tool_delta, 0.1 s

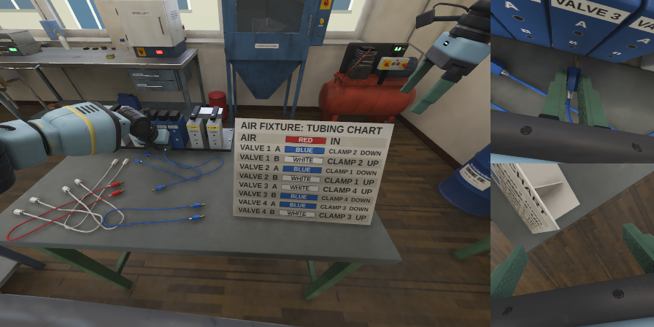R 408 180 419, -16 98 7, 39 0 92, 110. L -330 455 569, 2 86 51, 100 0 -4, 14. Base. Head 5 44. Camera 1370, 0 69 72, 100 0 0

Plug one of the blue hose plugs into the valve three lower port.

R500500500 L501496502500501501486 E501500
